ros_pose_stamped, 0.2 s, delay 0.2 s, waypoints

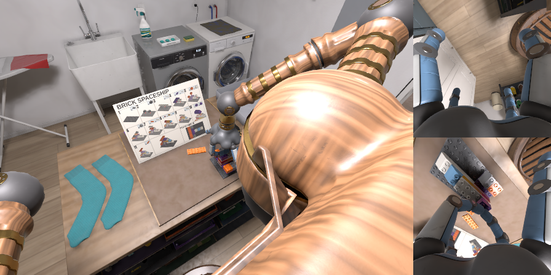R 361 -504 972, 0 0 -100, 35 94 0, 0, tips 0 -8 162, 137 0 165, 0 7 162, -142 0 161. L 554 476 1067, 0 0 -100, 0 -100 0, 195, tips 0 110 179, 110 0 179, 0 -110 179, -110 0 179. Base. Head -50 48. Camera 86 -63 1664, 43 -50 -75, -76 -65 0
right_pose: {position: {x: 0.3615, y: -0.5036, z: 0.9718}, orientation: {x: -0.177, y: -0.984, z: 0.000, w: 0.001}}
right_gripper: {position: 0.0000}
right_thumb: {thumb_x: 0.0000, thumb_y: -0.0075, thumb_z: 0.1622}
right_index: {index_x: 0.1370, index_y: 0.0001, index_z: 0.1653}
right_middle: {middle_x: 0.0000, middle_y: 0.0073, middle_z: 0.1624}
right_ring: {ring_x: -0.1417, ring_y: 0.0000, ring_z: 0.1614}
left_pose: {position: {x: 0.5543, y: 0.4756, z: 1.0671}, orientation: {x: -1.000, y: 0.000, z: 0.001, w: 0.001}}
left_gripper: {position: 0.1954}
left_thumb: {thumb_x: 0.0000, thumb_y: 0.1097, thumb_z: 0.1788}
left_index: {index_x: 0.1098, index_y: 0.0000, index_z: 0.1788}
left_middle: {middle_x: 0.0000, middle_y: -0.1098, middle_z: 0.1788}
left_ring: {ring_x: -0.1098, ring_y: 0.0000, ring_z: 0.1788}
base: {forward: 0.0000, left: 0.0000, turn_left: 0.000}
head: {pan: -0.866, tilt: 0.844}

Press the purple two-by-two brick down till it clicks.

right_pose: {position: {x: 0.3611, y: -0.5028, z: 0.9616}, orientation: {x: -0.181, y: -0.983, z: 0.000, w: 0.000}}
right_thumb: {thumb_x: 0.0000, thumb_y: 0.0043, thumb_z: 0.1522}
right_index: {index_x: 0.1347, index_y: 0.0001, index_z: 0.1666}
right_middle: {middle_x: -0.0001, middle_y: -0.0116, middle_z: 0.1463}
right_ring: {ring_x: -0.1330, ring_y: 0.0000, ring_z: 0.1675}
left_pose: {position: {x: 0.5537, y: 0.4754, z: 1.0674}, orientation: {x: -1.000, y: 0.000, z: 0.000, w: 0.000}}
base: {forward: 0.0001, left: -0.0001, turn_left: 0.000}
